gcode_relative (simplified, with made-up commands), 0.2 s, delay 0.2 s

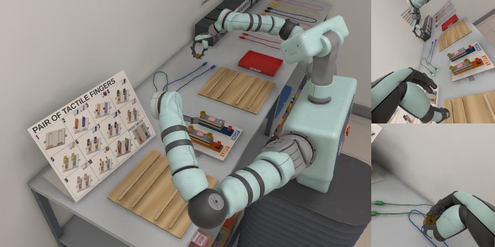R 594 -217 1070, 3 26 -97, 100 -1 3, 15, tips 13 25 104, 17 52 105, 3 53 105. L 429 258 1098, 0 0 -100, -50 87 0, 42, tips 13 -12 105, 18 -66 105, 4 -67 105. Base. Camera 11 926 1847, 36 -64 -68, -87 -50 1

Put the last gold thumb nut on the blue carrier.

T1 G91 G1 X0.0 Y1.2 Z0.2 A0.0 B0.0 C0.0 S0.1
T2 G91 G1 X0.0 Y1.2 Z-0.3 A-0.1 B0.0 C0.0 S42.3
